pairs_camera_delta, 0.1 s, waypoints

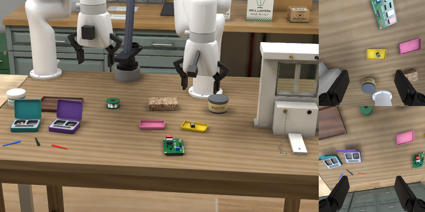R -192 -138 1607, 0 92 40, 96 12 -27, 89. L 125 -58 1615, -1 92 40, -94 -14 31, 89. Camera 1629, 1 -92 -40

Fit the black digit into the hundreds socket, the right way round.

L: position x=-14 y=+18 z=+26 rotation rx=-0.3 ry=+35.0 rz=+15.3 grip=-40
